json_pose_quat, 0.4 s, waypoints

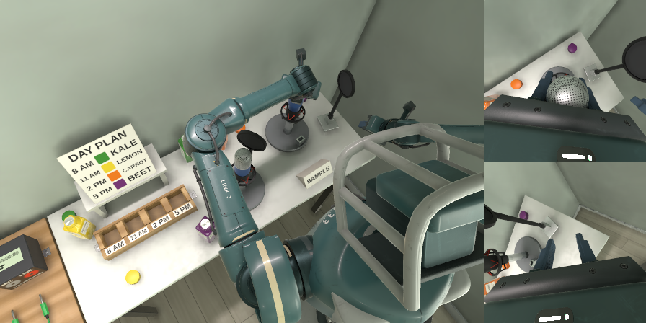R 418 -282 147, 57 -8 -82, -52 -81 -28, 41. L 561 -70 228, 44 -27 -86, -51 -86 0, 47. Base. Camera 3 292 1040, 41 -14 -90, -28 -96 2
{"right": {"position": [0.418, -0.282, 0.147], "rotation": [0.055, -0.903, 0.305, -0.298], "gripper": 0.041}, "left": {"position": [0.561, -0.070, 0.228], "rotation": [0.073, 0.929, -0.254, 0.258], "gripper": 0.047}, "base": [0.000, 0.000, 0.000]}

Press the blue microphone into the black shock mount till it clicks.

{"right": {"position": [0.419, -0.282, 0.147]}, "left": {"position": [0.561, -0.069, 0.199], "rotation": [0.072, 0.929, -0.255, 0.259], "gripper": 0.038}}
